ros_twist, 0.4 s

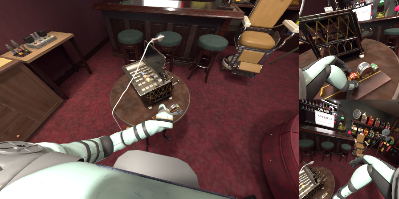R 305 -152 666, 27 40 -87, 82 -57 0, 81, tips 13 -10 103, 18 89 104, 3 90 105. L 429 -32 23, 38 -44 -82, -75 -66 0, 16, tips 13 -20 105, 13 -59 106, 5 -37 63. Base. Head 11 52. Camera 69 13 588, 60 12 -79, 19 -98 0

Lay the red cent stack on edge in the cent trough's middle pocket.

right_twist: {linear: {x: 0.000, y: 0.000, z: 0.000}, angular: {x: 0.00, y: 0.00, z: 0.00}}
right_gripper: {position: 0.081}
right_thumb: {thumb_x: 0.000, thumb_y: 0.000, thumb_z: 0.000}
right_index: {index_x: 0.000, index_y: 0.000, index_z: 0.000}
right_middle: {middle_x: 0.000, middle_y: 0.000, middle_z: 0.000}
left_twist: {linear: {x: 0.000, y: 0.000, z: 0.000}, angular: {x: 0.00, y: 0.00, z: 0.00}}
left_gripper: {position: 0.000}
left_thumb: {thumb_x: 0.001, thumb_y: -0.017, thumb_z: -0.003}
left_index: {index_x: 0.001, index_y: 0.020, index_z: -0.004}
left_middle: {middle_x: 0.000, middle_y: 0.002, middle_z: -0.004}
cmd_vel: {linear: {x: 0.000, y: 0.000}, angular: {z: 0.000}}
head: {pan: 0.00, tilt: 0.00}
